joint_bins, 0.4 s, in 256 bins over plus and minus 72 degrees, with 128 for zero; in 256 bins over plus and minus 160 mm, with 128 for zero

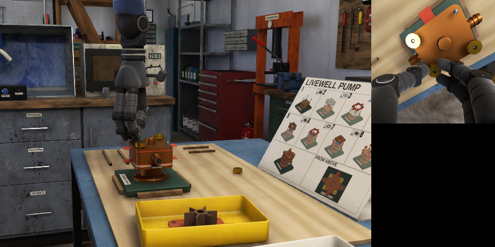R joints 123 11 -117 125 -55 16 -21, 544 69 136, 0 1 -100, -74 -68 -1, 12, tips 0 -18 176, 15 16 177, -15 17 177. Torso joints 656. Base. Camera 152 -927 331, 47 87 -16, 88 -47 1

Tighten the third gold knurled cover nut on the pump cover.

124 130 132 128 122 127 201 0 128 128 128 128 128 128 128 128 128 128 128 128 128
